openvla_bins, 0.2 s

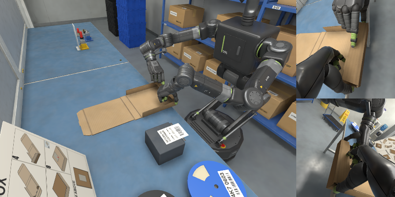R 63 -81 966, 8 91 42, 36 36 -86, 67, tips 16 -10 124, 17 101 126, 6 44 72, -10 41 64, -22 39 59. L 104 10 892, 19 68 71, 91 15 -39, 49, tips 8 0 123, 14 -84 125, 6 -44 73, -10 -40 65, -21 -39 58. Base. Camera 1386, 2 -78 -62

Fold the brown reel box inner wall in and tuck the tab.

128 129 129 134 127 130 136 128 128 128 128 128 128 128 128 128 128 128 128 128 128 128 128 128 128 128 128 128 129 128 128 128 128 128 128 128 128 128 128 128 128 128 128 128 128 128 128
